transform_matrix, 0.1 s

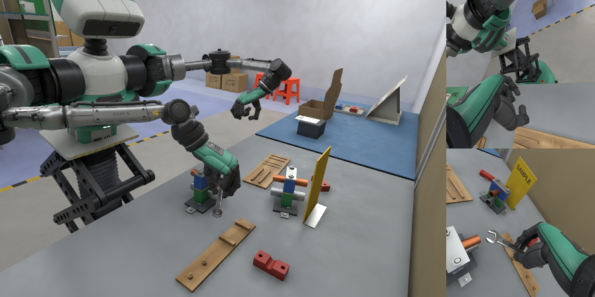R 590 -26 123, 0 1 -100, 87 49 1, 8, tips 15 35 124, 24 58 125, 7 59 125, -10 43 56, -22 42 51. L 430 347 173, 0 0 -100, 83 56 0, 13, tips 17 -27 107, 17 -67 108, 7 -44 74, -10 -40 66, -22 -39 60. Base. Camera 889 -473 483, -51 76 -42, 81 58 6
right matrix: -0.490 0.872 0.005 0.590 0.872 0.490 0.009 -0.026 0.006 0.009 -1.000 0.123; gripper: 0.008; thumb: 0.015 0.035 0.124; index: 0.024 0.058 0.125; middle: 0.007 0.059 0.125; ring: -0.010 0.043 0.056; little: -0.022 0.042 0.051
left matrix: -0.557 0.830 0.002 0.430 0.830 0.557 -0.003 0.347 -0.004 0.000 -1.000 0.173; gripper: 0.013; thumb: 0.017 -0.027 0.107; index: 0.017 -0.067 0.108; middle: 0.007 -0.044 0.074; ring: -0.010 -0.040 0.066; little: -0.022 -0.039 0.060
base: 0.000 0.000 0.000

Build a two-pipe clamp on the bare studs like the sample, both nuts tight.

right matrix: -0.162 0.987 0.020 0.614 0.987 0.162 0.008 -0.024 0.005 0.021 -1.000 0.113; gripper: 0.000; thumb: 0.017 0.050 0.119; index: 0.022 0.048 0.122; middle: 0.006 0.051 0.122; ring: -0.011 0.043 0.055
left matrix: -0.557 0.831 0.002 0.430 0.831 0.557 -0.003 0.347 -0.004 0.000 -1.000 0.173; thumb: 0.018 -0.028 0.107; index: 0.018 -0.067 0.108; little: -0.021 -0.039 0.060
